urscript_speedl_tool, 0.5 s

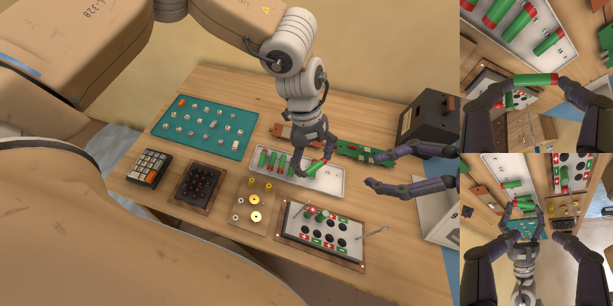R 269 312 176, -53 77 37, -58 0 -82, 43, tips 0 -30 146, 0 30 147. L 215 427 256, 39 90 -22, 82 -23 52, 59, tips 0 38 146, 0 -38 146. Base. Head 35 56. Camera 523, 0 83 56, 100 0 0

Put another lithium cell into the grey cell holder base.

speedl(in_tool([-0.001, 0.000, 0.000, 0.00, 0.00, 0.00]), a=5) # right
rq_move(167) # right
set_thumb([0.000, 0.000, 0.000]) # right
set_index([0.000, 0.000, 0.000]) # right
speedl(in_tool([-0.097, -0.001, -0.059, -0.47, -0.42, 1.62]), a=5) # left
rq_move(166) # left
set_thumb([0.000, 0.000, 0.000]) # left
set_index([0.000, 0.000, 0.000]) # left
set_base([0.000, 0.000, 0.000])
set_head([0.00, 0.00])
